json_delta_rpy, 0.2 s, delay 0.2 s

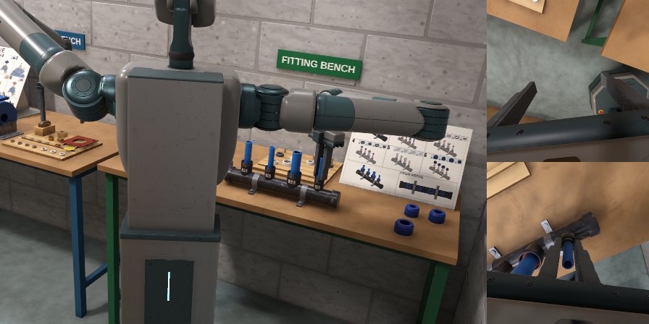R 314 -470 111, 0 0 -100, -88 -47 0, 24. L 569 447 179, 0 0 -100, 0 -100 0, 128. Base. Camera -1213 -61 717, 93 -9 -35, -6 -99 8

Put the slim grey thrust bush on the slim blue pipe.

{"right": {"grip": 0.29}}
